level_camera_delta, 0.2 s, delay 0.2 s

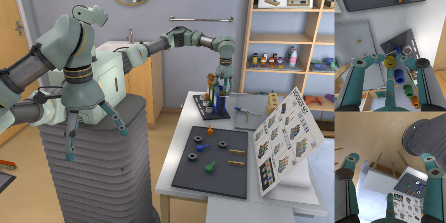R -198 362 560, 0 100 0, 30 0 95, 142, tips 0 -82 147, 71 41 147, -71 41 147. L 278 581 1298, 1 100 0, -99 0 -15, 31, tips 0 23 147, 21 -12 146, -21 -12 147. Base. Camera 1537, -1 47 88, 100 2 0

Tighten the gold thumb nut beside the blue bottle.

R500500500t500500500 L500493501499482501502t500501500i501499500m500500500 B500500500
